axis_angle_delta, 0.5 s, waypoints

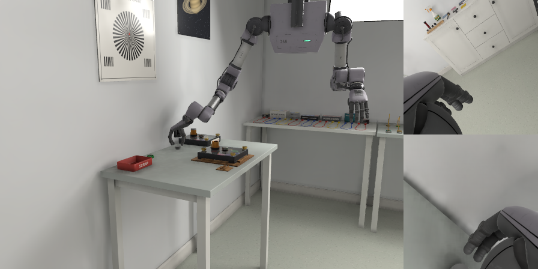R 283 -613 36, -1 -1 -100, -10 -100 1, 44, tips 15 17 124, 23 76 125, 5 76 125, -11 40 66, -27 38 59. L 310 280 215, 0 0 -100, -100 0 0, 96, tips 15 12 123, 26 -105 124, 5 -107 125, -16 -106 122, -40 -102 103. Base. Camera 1988 88 434, -93 -30 -19, -31 95 0

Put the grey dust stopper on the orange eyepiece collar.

right position: 0.0 0.0 -1.6; gripper: 4.4; thumb: 0.0 -0.1 0.0; index: 0.0 0.0 0.0; middle: 0.0 0.1 0.0; ring: 0.0 0.0 0.0; little: 0.0 0.0 -0.1
left position: 0.0 0.0 0.0; thumb: 0.0 0.0 0.0; middle: 0.0 0.0 0.0; ring: 0.0 0.0 0.0
base: 0.0 0.0 0.0
